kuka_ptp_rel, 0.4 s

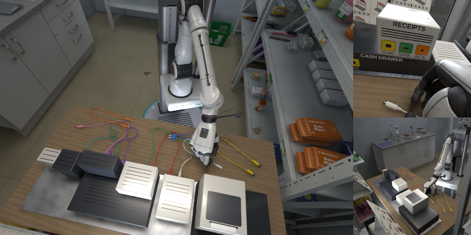R joints -2 -3 128 -49 22 85, 617 8 33, 26 27 -92, 72 -69 0, 8, tips 25 45 154, 25 88 156, 9 62 105, -14 57 94, -30 56 84. Torso joints 343. Base. Camera 866 -269 810, -54 18 -82, 23 97 5

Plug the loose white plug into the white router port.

PTP_REL {A1 -1.70, A2 2.68, A3 -2.43, A4 -2.49, A5 0.92, A6 3.19}
GRIP(9.6)
